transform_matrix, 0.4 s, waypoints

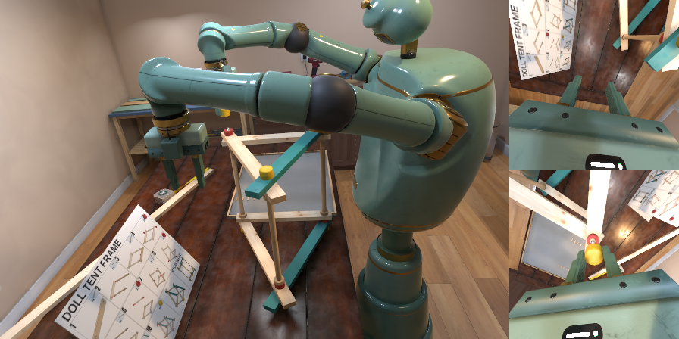R 539 -63 495, 0 -1 -100, 71 71 0, 31. L 535 358 484, 0 0 -100, -100 -2 0, 46. Base. Camera 289 936 825, 16 -86 -48, -99 -11 -12
right matrix: -0.707 0.707 -0.001 0.539 0.707 0.707 -0.006 -0.063 -0.004 -0.005 -1.000 0.495; gripper: 0.031
left matrix: 0.017 -1.000 -0.003 0.535 -1.000 -0.017 -0.002 0.358 0.002 0.003 -1.000 0.484; gripper: 0.046
base: 0.000 0.000 0.000

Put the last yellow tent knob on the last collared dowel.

right matrix: -0.707 0.707 0.000 0.538 0.707 0.707 -0.001 -0.064 -0.001 -0.001 -1.000 0.480; gripper: 0.000
left matrix: 0.020 -1.000 -0.004 0.535 -1.000 -0.020 -0.003 0.357 0.003 0.004 -1.000 0.484
